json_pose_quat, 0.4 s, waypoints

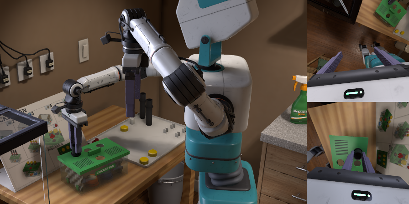R 575 -104 147, 0 0 -100, 68 -73 0, 30. L 301 220 500, 0 0 -100, 0 -100 0, 128. Base. Camera 135 1491 1063, 8 -91 -40, -100 -9 2
{"right": {"position": [0.575, -0.104, 0.147], "rotation": [0.001, -0.931, -0.365, 0.000], "gripper": 0.030}, "left": {"position": [0.301, 0.220, 0.500], "rotation": [0.000, 1.000, 0.000, 0.000], "gripper": 0.128}, "base": [0.000, 0.000, 0.000]}

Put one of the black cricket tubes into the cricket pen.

{"right": {"position": [0.576, -0.104, 0.143], "rotation": [0.001, -0.931, -0.365, -0.001], "gripper": 0.041}, "left": {"position": [0.300, 0.220, 0.500]}}
